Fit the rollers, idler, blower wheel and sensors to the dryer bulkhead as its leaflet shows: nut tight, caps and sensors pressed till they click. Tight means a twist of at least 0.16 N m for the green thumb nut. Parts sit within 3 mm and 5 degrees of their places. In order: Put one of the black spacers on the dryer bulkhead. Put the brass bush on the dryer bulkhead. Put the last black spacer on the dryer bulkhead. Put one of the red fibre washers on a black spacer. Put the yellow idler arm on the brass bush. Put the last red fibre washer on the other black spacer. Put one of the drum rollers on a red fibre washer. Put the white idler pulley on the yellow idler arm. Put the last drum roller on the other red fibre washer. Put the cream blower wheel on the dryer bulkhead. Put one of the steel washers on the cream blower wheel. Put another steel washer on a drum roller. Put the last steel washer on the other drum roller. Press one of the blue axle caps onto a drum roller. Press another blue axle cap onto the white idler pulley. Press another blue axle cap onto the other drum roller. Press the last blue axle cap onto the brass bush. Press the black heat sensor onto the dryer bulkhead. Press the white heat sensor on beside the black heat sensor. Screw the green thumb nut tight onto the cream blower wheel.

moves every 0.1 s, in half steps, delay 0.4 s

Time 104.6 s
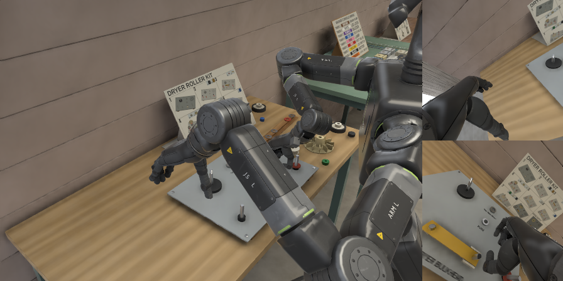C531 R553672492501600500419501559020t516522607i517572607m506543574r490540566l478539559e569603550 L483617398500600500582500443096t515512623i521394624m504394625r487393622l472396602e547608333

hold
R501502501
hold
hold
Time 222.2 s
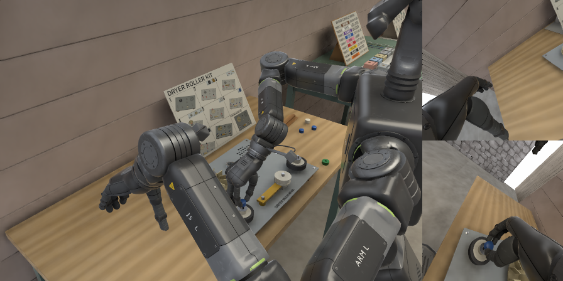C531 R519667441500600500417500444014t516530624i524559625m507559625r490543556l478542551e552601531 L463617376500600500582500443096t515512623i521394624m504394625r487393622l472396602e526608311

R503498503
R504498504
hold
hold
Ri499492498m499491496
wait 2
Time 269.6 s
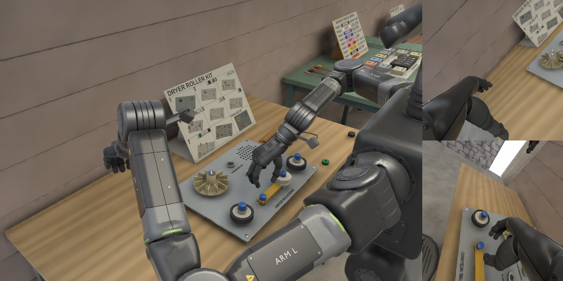C531 R540664462500600499405499468040t515519624i523575625m506575625r491539564l478539559e615605528 L456617403500600500558500419096t515512623i521394624m504394625r487393622l472396602e494609321

R574510593500526500500
R575512591501524499500
R576514593501526499500
R579514590501526499500
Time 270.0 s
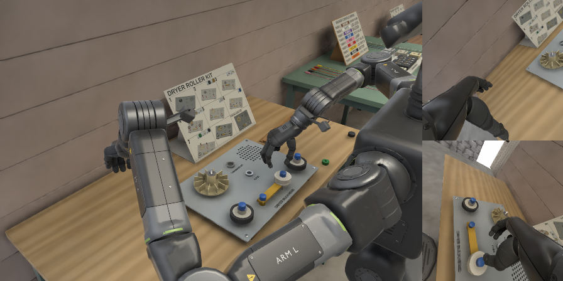C531 R553660480499600499401499485040t515519624i523575625m506575625r491540566l478539559e637601531 L456617403500600500558500418096t515512623i521394624m504394625r487393622l472396602e494608321

R584514586500526500500
R587514583500524500500
R588514579500524500500
R588514579501526499500
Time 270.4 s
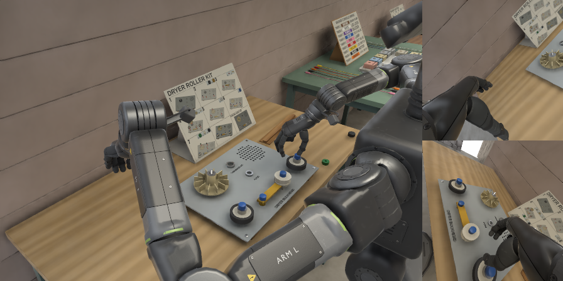C531 R565662495499600499400499500040t515519624i523575625m506575625r491540566l478539559e662601527 L456617403500600500558500419096t515512623i521394624m504394625r487393622l472396602e494608320

R588512579501526499500
R590512580500526497500e567496440
R590514578499526499500e558498442
R588514579500526500500e551500444
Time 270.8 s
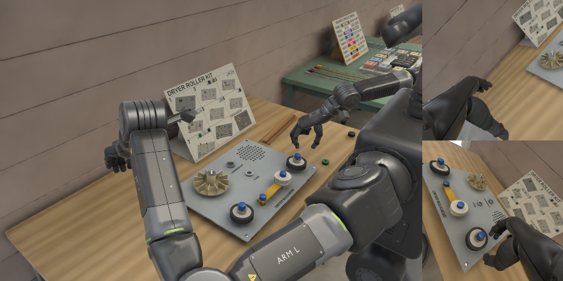C531 R584665513498600499402499519040t515519624i523575625m506575625r491540566l478539559e683600516 L457617403500600500558500419096t515512623i521394624m504394625r487393622l472396602e494608320

R587512578500524500500
R588514579501524499500
R588514579501526499500
R588514579501526499500e518500472
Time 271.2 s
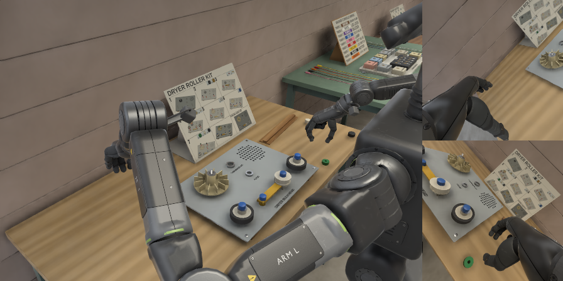C531 R601668528499600499407499536040t515519624i523575625m506575625r491540566l478539559e696599504 L457617403500600500558500419096t515512623i521394624m504394625r487393622l472396602e494609321

R588514579500526500500e515502478
R588514579500526500500e510504482
R588514579501526499500e504502493
R585518576500524497500e500508500
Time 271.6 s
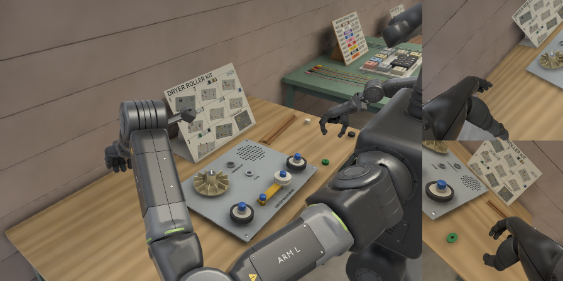C531 R616670542499600500413499549040t515519624i523575625m506575625r491540566l478539559e702597495 L457617403500600500558500419096t515512623i521394624m504394625r487393622l472396602e494608320

R580516573501522499500
R570522563500518500500
R554522548
R536520532
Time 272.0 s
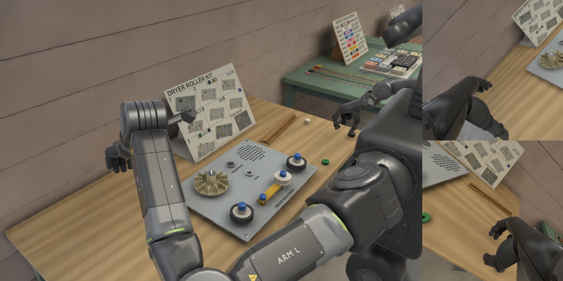C531 R635674559499600500424500565040t515519624i523575625m506575625r491540566l478539559e705598492 L457617403500600500558500419096t515512623i521394624m504394625r487393622l472396602e494609320

R518514519501502499500
R505508509
hold
hold
